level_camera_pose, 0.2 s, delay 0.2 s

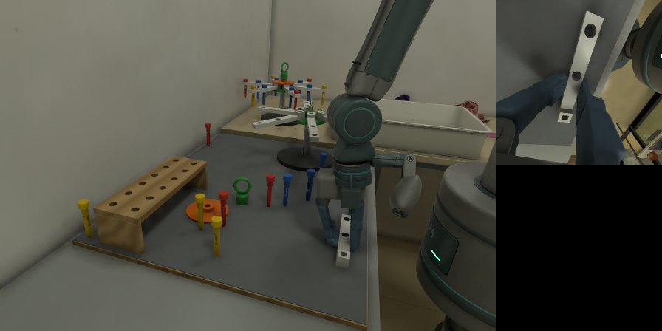R 210 385 503, 13 99 -4, 94 -14 -31, 21. Base. Camera 409, 1 41 91, 100 -3 0
R553596376513599496594486469021 B500500500

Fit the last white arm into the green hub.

R553586377513599496594486468009
